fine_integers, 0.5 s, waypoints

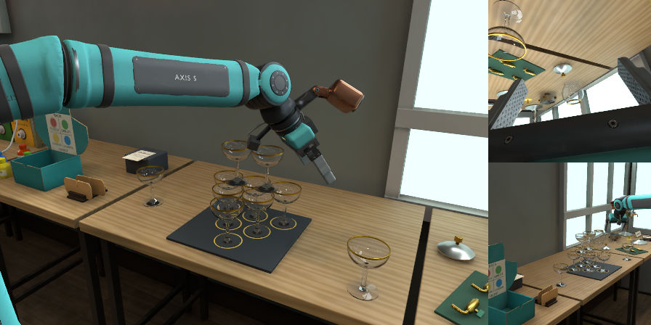R 675 -125 241, 50 -28 -82, 49 87 0, 110. Camera 6 -567 540, 66 66 -34, 71 -71 1
67455,-12531,24137,6533,24633,-1988,11000

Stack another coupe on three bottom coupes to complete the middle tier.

65195,-26936,14239,5464,24969,-1635,11000
